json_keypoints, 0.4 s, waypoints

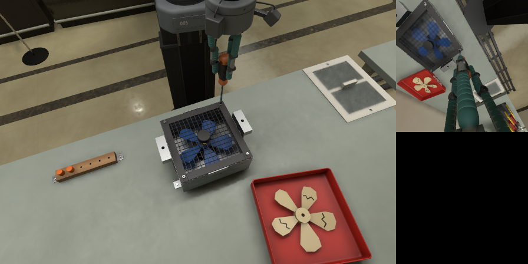R 372 58 251, -1 0 -100, -95 -31 1, 33. Base. Camera 807 -63 687, -50 4 -86, 15 99 -4
{"arm": {"points": [373.4, 58.4, 370.8, 397.5, 66.2, 250.6, 347.4, 49.7, 251.1]}, "base": [0.0, 0.0, 0.000]}

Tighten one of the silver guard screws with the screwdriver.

{"arm": {"points": [373.4, 57.5, 368.8, 390.7, 43.9, 248.8, 355.5, 70.5, 248.8]}, "base": [0.1, 0.1, 0.000]}
